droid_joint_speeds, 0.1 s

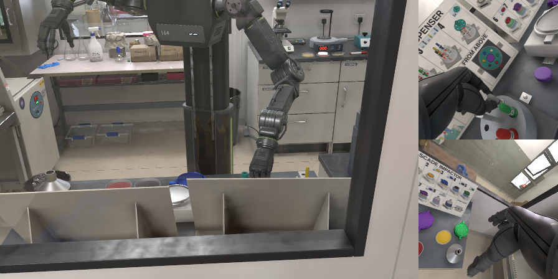R joints 120 55 -109 115 75 -69 64, 531 -203 464, 0 0 -100, 100 0 0, 81, tips 13 -10 103, 18 89 104, 3 90 105, -11 90 102, -24 88 86. L joints -2 39 -3 85 41 -42 -1, 482 406 75, 4 -1 -100, -100 1 -4, 2, tips 12 -30 105, 13 -52 105, 6 -38 53, -8 -35 48, -18 -34 43. Torso joints 891. Base. Camera 1489 696 718, -83 -36 -42, -39 92 -3

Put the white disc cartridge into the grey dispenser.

[0.00, 0.00, 0.00, 0.00, 0.00, 0.00, 0.00, 0.00, 0.000, 0.000, 0.000, 0.000, 0.000, 0.000, 0.000, 0.000, 0.000, 0.000, 0.000, 0.000, 0.000, 0.000, 0.000, -0.06, 0.09, 0.09, 0.25, -0.01, -0.19, 0.12, 0.94, -0.001, 0.011, 0.001, 0.001, -0.018, 0.002, 0.000, 0.000, 0.000, 0.000, 0.000, 0.000, 0.000, 0.000, 0.000, 0.000, 0.000, 0.000, 0.00]
